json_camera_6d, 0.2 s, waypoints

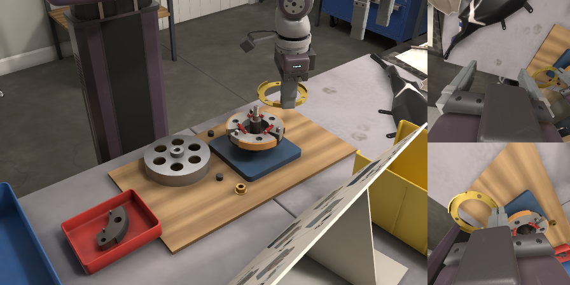R 158 -88 954, 3 80 60, 9 60 -80, 3. L 353 -261 1007, 3 80 60, -73 43 -53, 94. Base. Camera 596, -2 -80 -60
{"right": {"position": [0.158, -0.088, 0.954], "rotation": [0.996, -0.078, 0.050, 0.087, 0.597, -0.797], "gripper": 0.003}, "left": {"position": [0.353, -0.261, 1.007], "rotation": [0.683, 0.423, -0.596, -0.730, 0.425, -0.535], "gripper": 0.094}, "base": [0.000, 0.000, 0.000]}

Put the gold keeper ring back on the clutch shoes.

{"right": {"position": [0.142, -0.103, 0.909], "rotation": [0.996, -0.069, 0.055, 0.085, 0.597, -0.798], "gripper": 0.000}, "left": {"position": [0.353, -0.261, 1.006], "rotation": [0.683, 0.422, -0.597, -0.730, 0.426, -0.534], "gripper": 0.094}, "base": [0.000, 0.000, 0.000]}
